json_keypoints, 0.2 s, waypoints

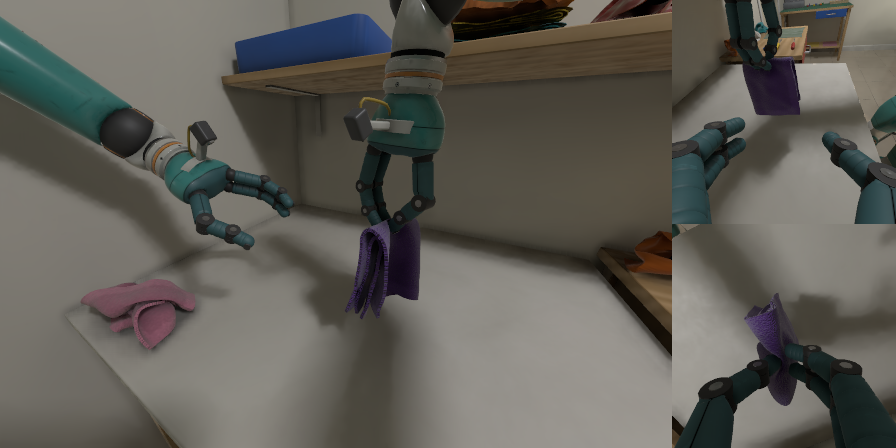R 475 99 954, 1 7 -100, 41 91 7, 5, tips 0 -12 145, 12 9 147, -12 12 147. L 418 264 943, 16 -86 -49, -98 -10 -15, 79, tips 0 49 145, 12 -48 147, -12 -48 146. Base. Head 26 24. Camera 192 40 1072, 82 40 -41, 43 -90 0
{"right": {"points": [474.4, 90.3, 1073.3, 470.3, 87.5, 952.7, 480.6, 110.1, 954.4], "thumb": [0.0, -11.7, 145.0], "index": [11.5, 8.9, 146.7], "middle": [-11.5, 11.7, 147.3]}, "left": {"points": [398.3, 367.1, 1001.4, 368.8, 258.9, 935.9, 466.4, 269.1, 950.3], "thumb": [0.0, 48.6, 145.3], "index": [11.5, -47.7, 146.6], "middle": [-11.5, -47.8, 146.3]}, "base": [0.0, 0.0, 0.000], "head": [0.450, 0.421]}

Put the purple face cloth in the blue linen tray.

{"right": {"points": [475.3, 86.7, 1085.3, 469.8, 86.6, 965.0, 479.9, 103.8, 966.2], "thumb": [0.0, -4.4, 142.3], "index": [11.5, 3.1, 144.4], "middle": [-11.5, 3.5, 144.0]}, "left": {"points": [397.9, 365.9, 1004.3, 368.6, 256.0, 941.6, 466.6, 267.3, 955.0], "thumb": [0.0, 48.8, 145.2], "index": [11.5, -48.0, 146.6], "middle": [-11.5, -48.2, 146.3]}}
